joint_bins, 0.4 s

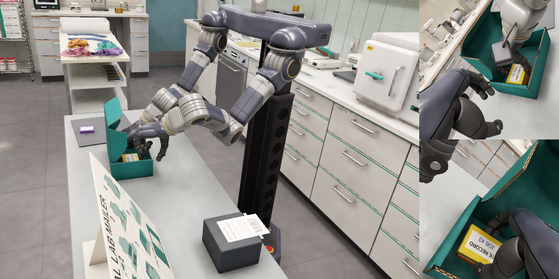R joints -16 46 -36 66 -10 -86 61, 586 38 901, 4 -2 -100, 96 -27 5, 50, tips 15 12 124, 23 77 125, 7 78 125, -10 42 56, -22 41 51. L joints -1 50 26 74 28 -108 -67, 580 187 996, 8 -15 -99, -48 86 -17, 44, tips 15 -18 124, 24 -76 125, 6 -77 125, -10 -41 66, -22 -39 60. Torso joints 610. Base. Camera 982 1011 1519, -54 -71 -46, -82 57 7

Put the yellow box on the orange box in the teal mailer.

127 127 128 125 127 131 130 94 128 126 128 128 128 128 128 128 128 128 128 128 128 128 128 128 128 128 128 128 128 128 117 128 128 128 128 128 128 128 128 128 128 128 128 128 128 128 128 128 128 128
